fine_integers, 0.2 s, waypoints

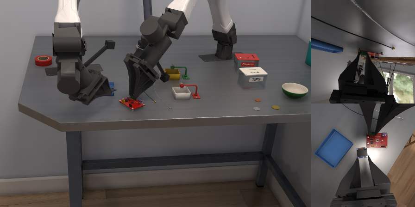R 348 -253 49, -19 49 -85, 84 53 11, 26. L 341 -161 23, 27 -69 -68, 93 36 0, 19. Camera 1465 -523 611, -83 32 -46, 33 94 5
34767,-25339,4893,-12607,-23634,-4875,2595,34124,-16123,2281,13515,19744,-5944,1893

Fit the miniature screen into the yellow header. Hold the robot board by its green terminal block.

35843,-24792,4652,-13495,-22818,-5259,2152,34095,-16121,2289,13515,19744,-5944,893
